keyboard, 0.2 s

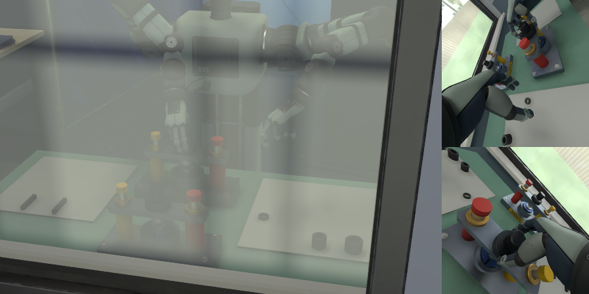R -101 701 1555, 18 98 1, -12 3 -99, 54, tips 13 4 105, 20 70 105, 5 70 106, -9 36 47. L 145 672 1499, 0 100 0, 92 0 39, 56, tips 12 -5 105, 20 -73 105, 5 -73 105, -9 -34 55. Base. Camera 844, 0 42 91, 100 1 0

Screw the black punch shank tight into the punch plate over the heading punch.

R> f1 e20 x15
